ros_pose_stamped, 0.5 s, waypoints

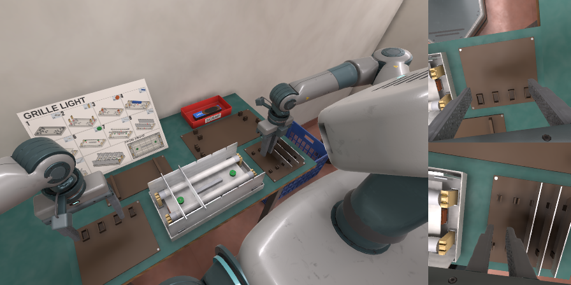R 431 -267 72, 0 1 -100, 3 -100 -1, 22. L 395 344 166, 0 0 -100, -3 100 0, 100. Base. Camera 54 221 734, 57 -37 -73, -51 -86 3
right_pose: {position: {x: 0.4308, y: -0.2673, z: 0.0720}, orientation: {x: -1.000, y: -0.017, z: 0.001, w: 0.004}}
right_gripper: {position: 0.0219}
left_pose: {position: {x: 0.3947, y: 0.3438, z: 0.1656}, orientation: {x: 0.015, y: -1.000, z: 0.002, w: 0.001}}
left_gripper: {position: 0.0995}
base: {forward: 0.0000, left: 0.0000, turn_left: 0.000}

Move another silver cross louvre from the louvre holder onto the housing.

right_pose: {position: {x: 0.4328, y: -0.3304, z: 0.0592}, orientation: {x: -1.000, y: -0.016, z: 0.000, w: 0.000}}
left_pose: {position: {x: 0.3947, y: 0.3436, z: 0.1658}, orientation: {x: 0.015, y: -1.000, z: 0.002, w: 0.001}}
base: {forward: 0.0001, left: 0.0001, turn_left: 0.000}
